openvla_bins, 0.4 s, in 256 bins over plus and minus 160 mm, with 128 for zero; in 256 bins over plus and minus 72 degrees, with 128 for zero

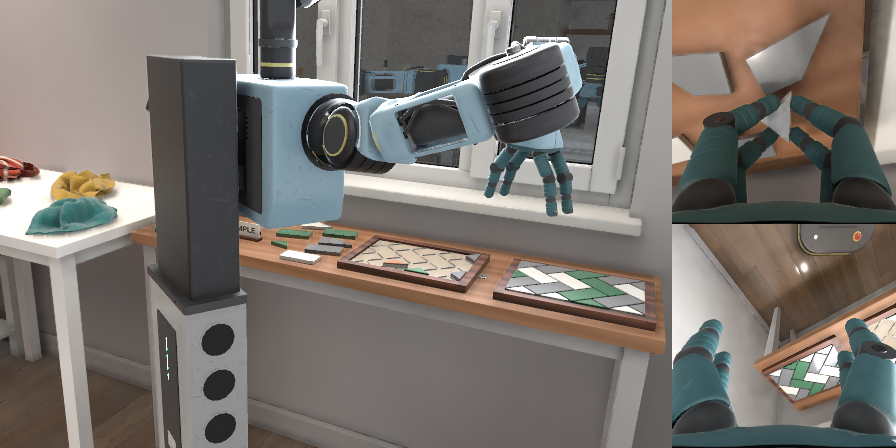R 315 -43 997, -3 96 28, -53 -25 81, 112, tips 19 -66 131, 19 66 131, -19 66 131, -19 -66 131. L -370 -70 1820, -2 96 28, -75 -20 63, 7, tips 19 12 130, 19 -11 131, -19 -13 131, -19 12 131. Base. Camera 506, 3 -96 -28

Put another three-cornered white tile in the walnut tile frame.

128 128 128 128 128 128 255 128 128 128 128 128 128 128 128 128 128 128 128 193 140 76 127 184 142 0 128 128 128 128 128 128 128 128 128 128 128 128 128 128 128
